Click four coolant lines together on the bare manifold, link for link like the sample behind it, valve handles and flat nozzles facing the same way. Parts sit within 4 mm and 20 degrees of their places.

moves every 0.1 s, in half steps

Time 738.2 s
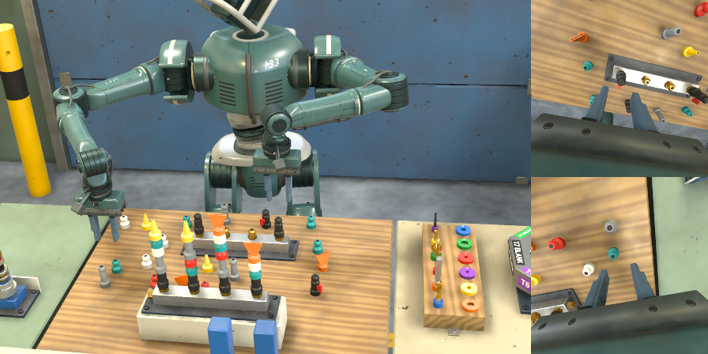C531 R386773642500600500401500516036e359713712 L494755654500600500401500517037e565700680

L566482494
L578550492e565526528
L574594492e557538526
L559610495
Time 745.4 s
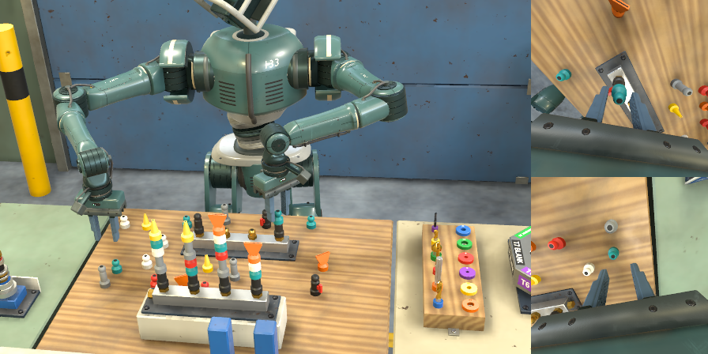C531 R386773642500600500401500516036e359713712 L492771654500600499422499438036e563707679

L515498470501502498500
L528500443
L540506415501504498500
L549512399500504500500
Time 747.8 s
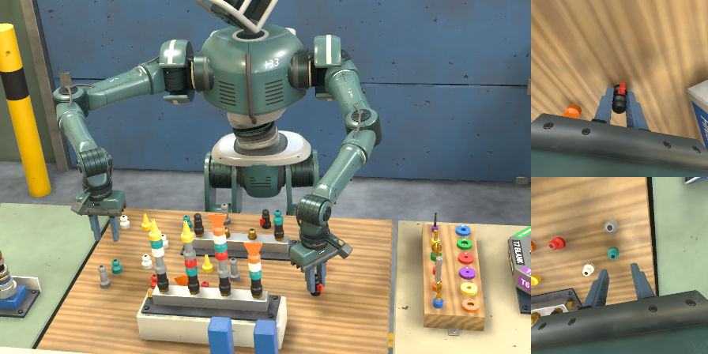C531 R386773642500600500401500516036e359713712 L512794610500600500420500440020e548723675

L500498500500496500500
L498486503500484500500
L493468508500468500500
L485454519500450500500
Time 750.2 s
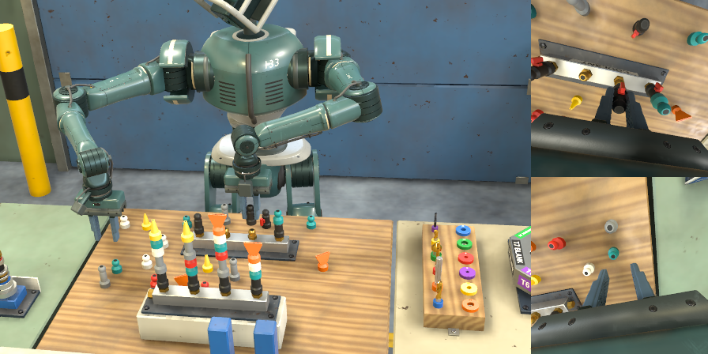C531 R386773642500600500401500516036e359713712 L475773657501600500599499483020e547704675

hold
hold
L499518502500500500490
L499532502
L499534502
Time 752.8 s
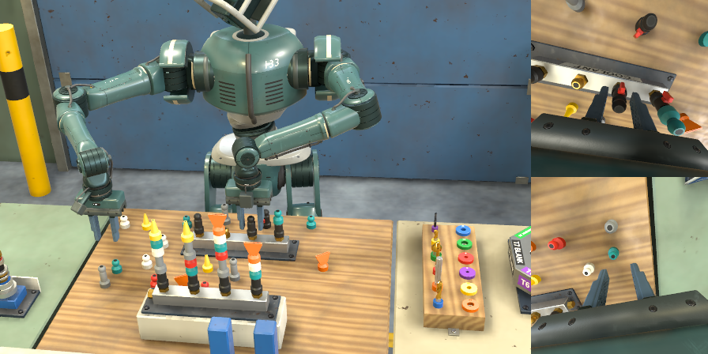C531 R386773642500600500401500516036e359713712 L475781658501600500598499483037e547709674

L518500552500528500500
L528500583500544500500
L534502601500554500500e541486510
L531506594500552500500
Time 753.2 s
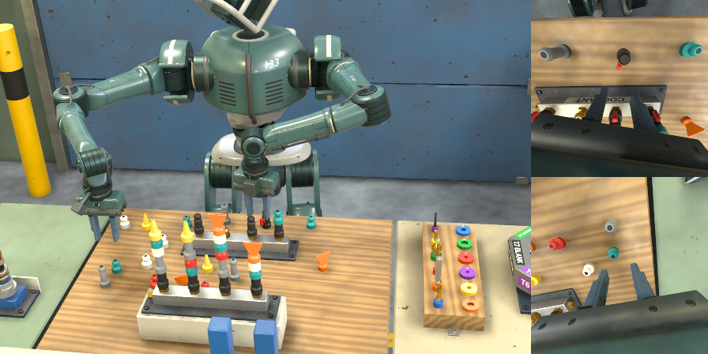C531 R386773642500600500401500516036e359713712 L480781673500600499589500455037e553707676

L525510570502540501500
L513508538502522501500
hold
hold
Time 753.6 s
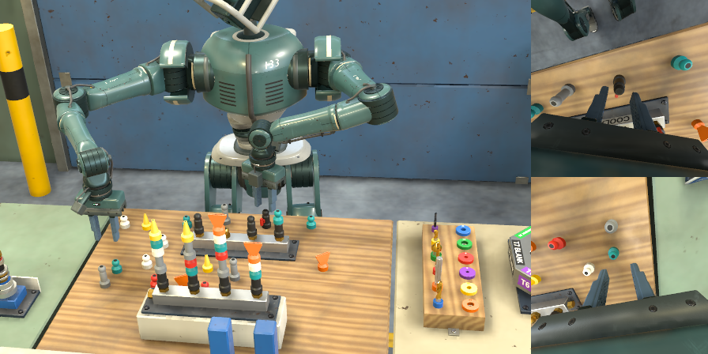C531 R386773642500600500401500516036e359713712 L484782683499600500579500439037e557707676

hold
hold
L501514503
L500530504501502498500
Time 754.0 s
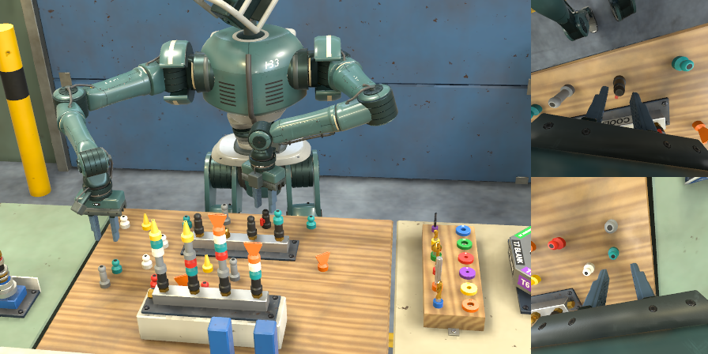C531 R386773642500600500401500516036e359713712 L484784683500600500580500439037e556708676

L500546504
L500550500
L500542500
L500524500499500502480
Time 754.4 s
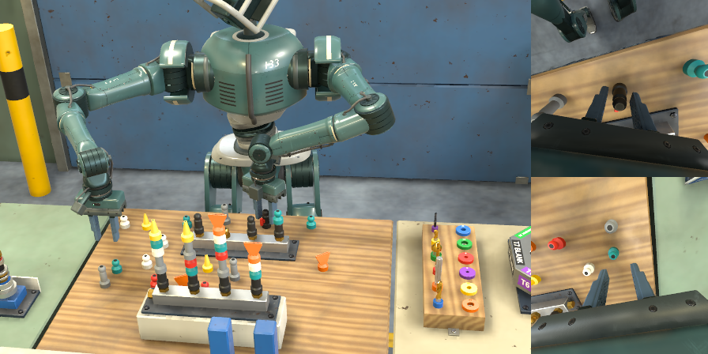C531 R386773642500600500401500516036e359713712 L484793683500600500579500439036e555713676

L500510500
hold
hold
L500498500500502500500
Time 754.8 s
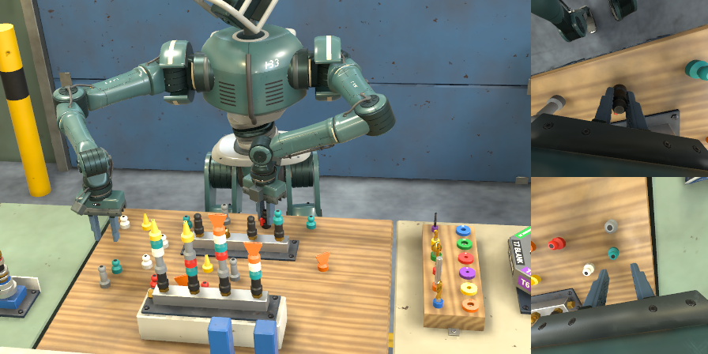C531 R386773642500600500401500516036e359713712 L484794683500600500579500439020e555714676

L498492499500516500500
L497482498500532500500
L492472493500552500500
L489466491500564500500e489468498
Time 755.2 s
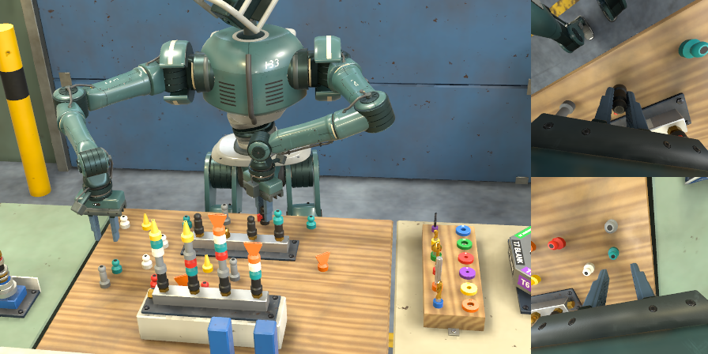C531 R386773642500600500401500516036e359713712 L482790682500600500559500419020e555712676

L485466487498572499500e488472497
L482468483498572499500e485478498
L479472481500572500500
L476474477500572500500
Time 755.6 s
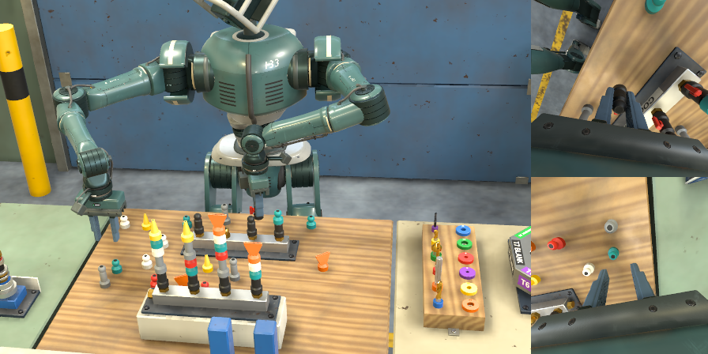C531 R386773642500600500401500516036e359713712 L478783679500600500511500401020e551707675

L475476476500572500500
L474478478500572500500
L473480475500574500500
L473482475500574500500
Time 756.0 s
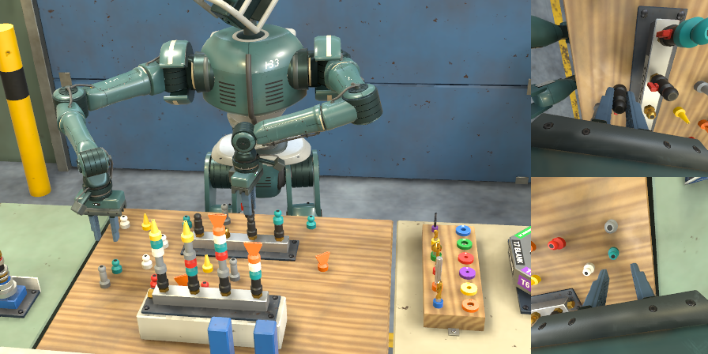C531 R386773642500600500401500516036e359713712 L473779674500600500460500409020e547706675

L473484475500572500500
L472486477499572502500
L471486474499572502500
L471486474498574499500
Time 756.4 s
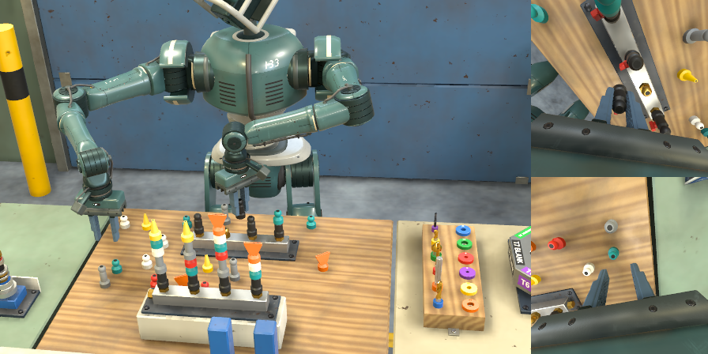C531 R386773642500600500401500516036e359713712 L467775668500600500420500441020e542706674

L471488474498572499500
L471488474500574500500
L472490472500572500500e472496500
L471492474500570500500
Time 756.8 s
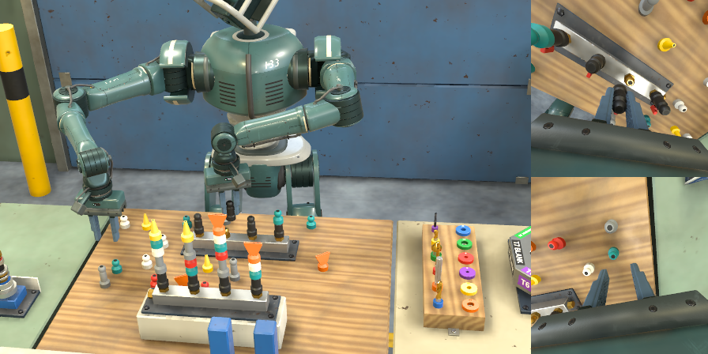C531 R386773642500600500401500516036e359713712 L461773663500600500401500489020e536706674

L475494479497560501500
L481498485499546502500
L490500490500526500500
hold
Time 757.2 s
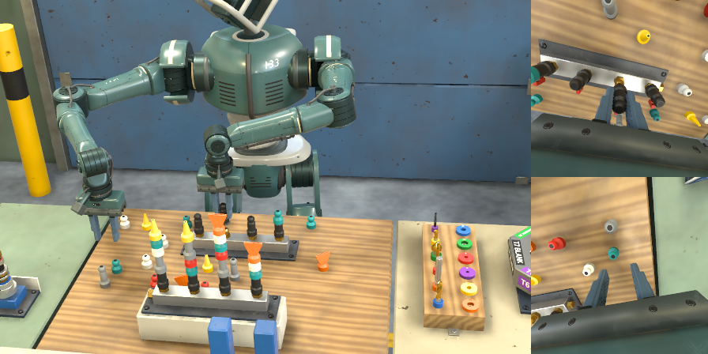C531 R386773642500600500401500516036e359713712 L457773660500600500401500517020e531707674

L500500500
hold
L500502500500500500490
L500516500
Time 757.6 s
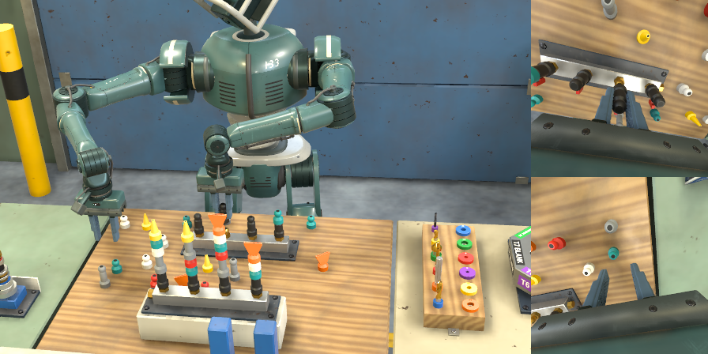C531 R386773642500600500401500516036e359713712 L457773660500600500401500517020e531707674

L502530501
L502534501
L500526500
L500522500
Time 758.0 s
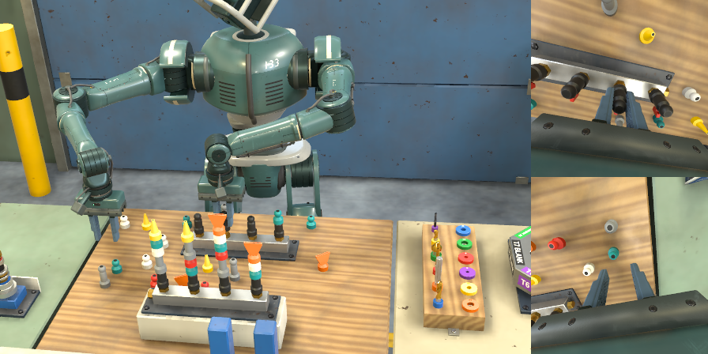C531 R386773642500600500401500516036e359713712 L457779660500600500401500517020e531710674

L500518500
L503518499
L503520499
L503524499
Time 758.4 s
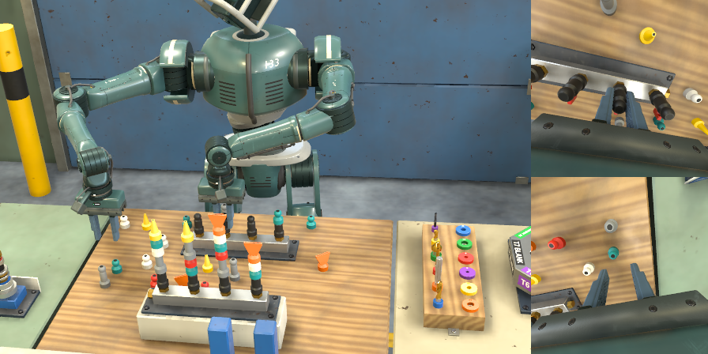C531 R386773643500600500401500516036e359713712 L457780660500600500401500517020e531711674

L502528501
L502528501
L502524501
L502512501
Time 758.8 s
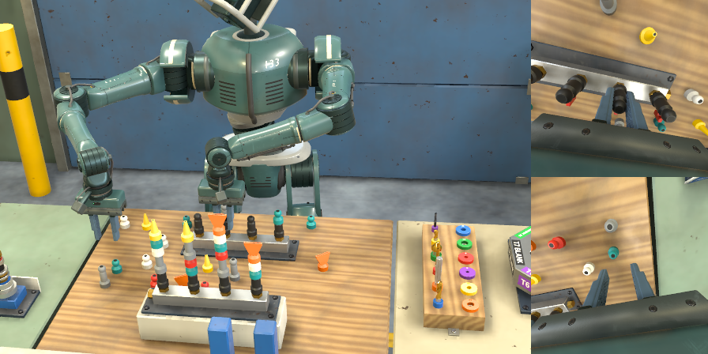C531 R386773643500600500401500516036e359713712 L457781660500600500401500517020e531712674

L502500501
L502496501
hold
hold
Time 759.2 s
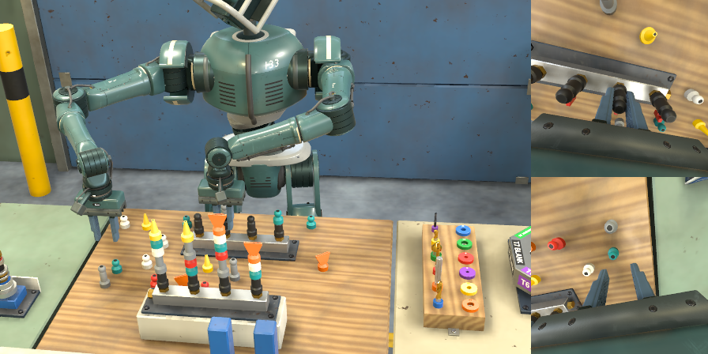C531 R386773642500600500401500516036e359713712 L457781660500600500401500517020e531712674

hold
L500500500500500500500
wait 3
L500500500500500500517
hold
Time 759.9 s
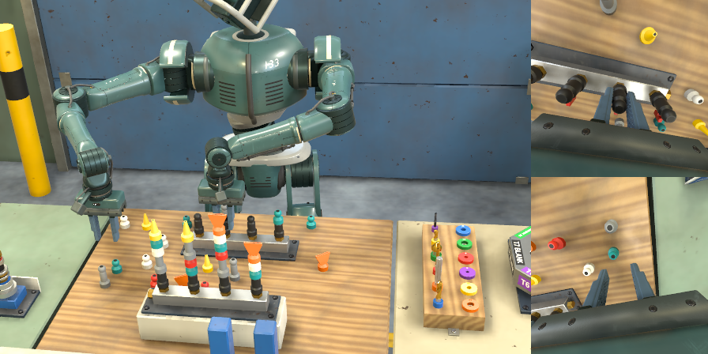C531 R386773642500600500401500516036e359713712 L457781660500600500401500517027e531712674

hold
hold
L500498500
L502476501
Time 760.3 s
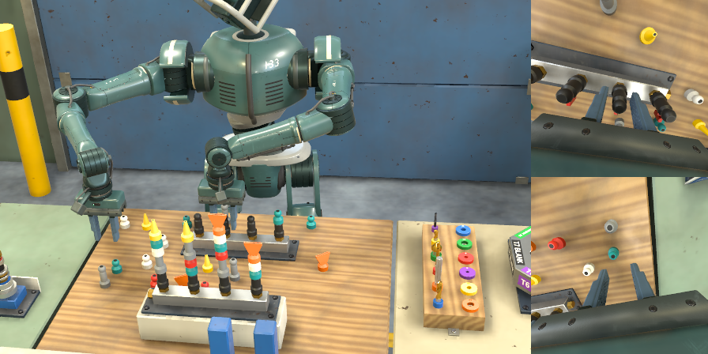C531 R386773642500600500401500516036e359713712 L457781660500600500401500517037e531712674

L502444501
L501410494
L504392486
L510406455
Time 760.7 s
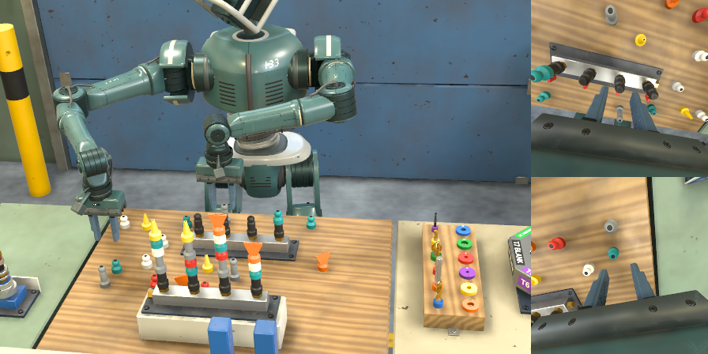C531 R386773642500600500401500516036e359713712 L458762658500600500401500517037e532703674

L516436419
L520490396
L521536392
L517576406
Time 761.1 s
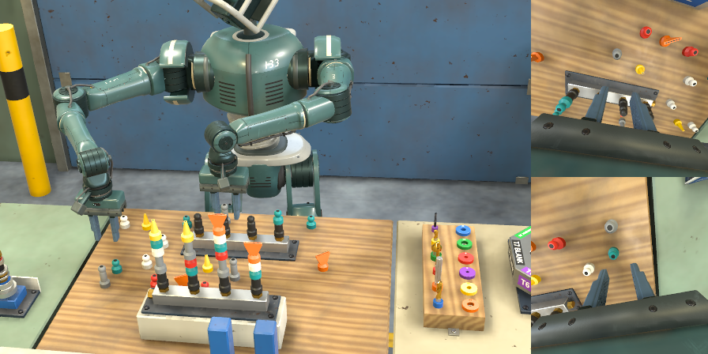C531 R386773642500600500401500516036e359713712 L462762637500600501401499517037e529704674

L515596421
L511596449498500499500
L507582472
L502552489
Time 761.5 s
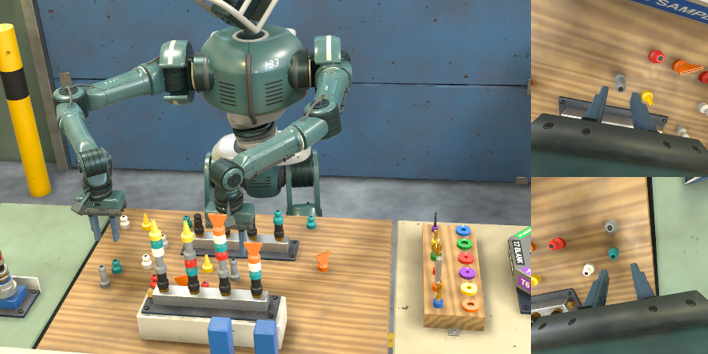C531 R386773642500600500401500516036e359713712 L464780628500600501401500517037e523714675

hold
hold
hold
L500520500
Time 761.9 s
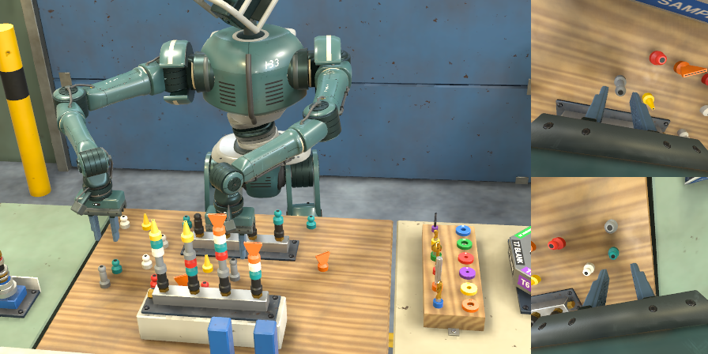C531 R386773642500600500401500516036e359713712 L464781628500600500401500517037e522716675

L498540499
L497556501
L497554501
L499542502
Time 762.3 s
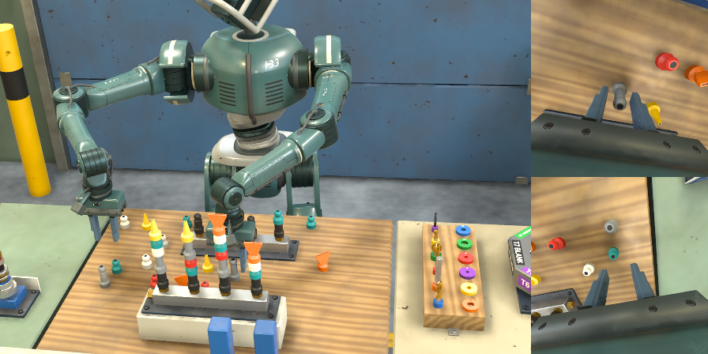C531 R386773642500600500401500516036e359713712 L463792628500600500401500516037e520721675

L500524500500500500479
L501510498
hold
hold
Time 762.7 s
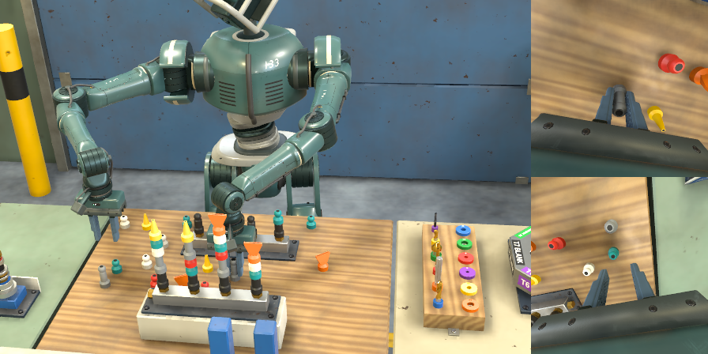C531 R386773642500600500401500516036e359713712 L463794628500600500401500517019e520723676

hold
hold
L502496501500498500496
L502476504500488500500
L504450509500474500500
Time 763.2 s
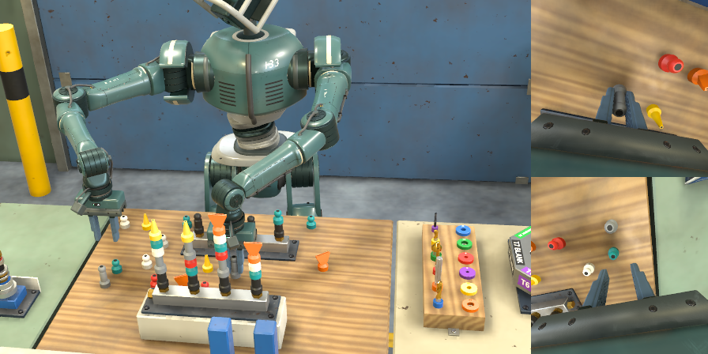C531 R386773642500600500401500516036e359713712 L464790628500600500401500511018e521722675

L508426526500460500500
L514412543500450500500
L522412561502444501500
L527422573502442501500e572442500
